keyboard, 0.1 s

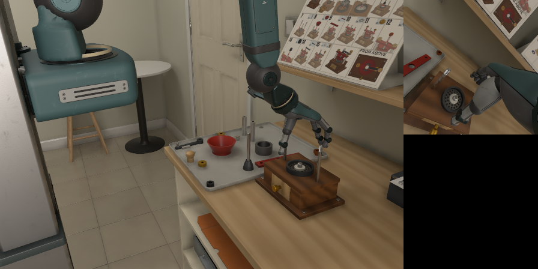R 245 382 773, 5 100 1, 97 -5 26, 96, tips 16 -12 123, 24 106 124, 7 107 125. Base. Camera 525, -2 40 92, 100 4 0

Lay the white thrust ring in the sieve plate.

> a12 r5 s2
